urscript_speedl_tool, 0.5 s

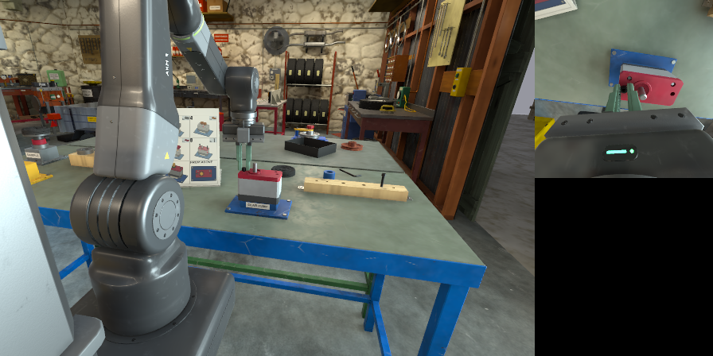R -61 240 723, -1 100 0, 100 0 4, 11. Base. Camera 367, 1 36 93, 100 -2 0

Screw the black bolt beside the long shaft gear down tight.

speedl(in_tool([-0.001, 0.001, 0.000, 0.00, 0.00, 0.00]), a=5)
rq_move(194)
set_base([0.000, 0.000, 0.000])
